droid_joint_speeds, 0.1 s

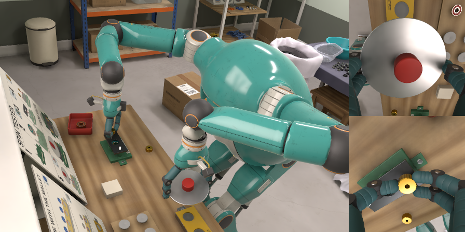R joints 116 61 -75 111 92 -87 -161, 485 -110 50, 1 0 -100, -54 -84 -1, 16, tips 0 -18 129, 12 15 130, -12 15 131. L joints 149 97 -106 129 -72 83 58, 414 273 128, 0 0 -100, 100 0 0, 93, tips 0 58 146, 12 -54 147, -12 -51 147. Torso joints 296. Base. Camera 804 803 797, -43 -70 -56, -88 46 10

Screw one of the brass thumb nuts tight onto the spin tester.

[-0.02, -0.02, -0.01, 0.02, -0.02, 0.01, 0.03, 0.99, 0.000, 0.000, 0.000, 0.000, 0.000, 0.000, 0.000, 0.000, 0.000, 0.00, 0.00, 0.00, 0.00, 0.00, 0.00, 0.00, 0.38, 0.000, 0.000, 0.000, 0.000, 0.000, 0.000, 0.000, 0.000, 0.000, 0.000, 0.000, 0.000, 0.00]
